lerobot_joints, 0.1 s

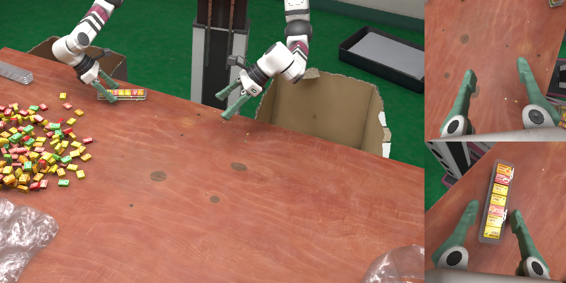R joints 3 27 80 64 -97 71, 300 -290 25, -16 61 -78, 96 26 0, 63. L joints 11 14 87 -127 81 -68, 433 102 143, 23 -62 -75, -94 -34 0, 80. Torso joints 840. Camera 1627 251 1029, -75 -11 -65, -19 98 6
{"right_j1.pos": 2.7, "right_j2.pos": 27.2, "right_j3.pos": 79.6, "right_j4.pos": 64.2, "right_j5.pos": -96.6, "right_j6.pos": 70.8, "right_grip.pos": 63, "left_j1.pos": 10.9, "left_j2.pos": 14.5, "left_j3.pos": 87.2, "left_j4.pos": -127.1, "left_j5.pos": 81.3, "left_j6.pos": -67.7, "left_grip.pos": 80, "t1.pos": 840.1}

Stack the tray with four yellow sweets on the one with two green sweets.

{"right_j1.pos": 2.7, "right_j2.pos": 28.5, "right_j3.pos": 80.5, "right_j4.pos": 65.6, "right_j5.pos": -97.2, "right_j6.pos": 71.5, "right_grip.pos": 69, "left_j1.pos": 10.9, "left_j2.pos": 14.4, "left_j3.pos": 87.2, "left_j4.pos": -127.1, "left_j5.pos": 81.3, "left_j6.pos": -67.7, "left_grip.pos": 80, "t1.pos": 840.2}
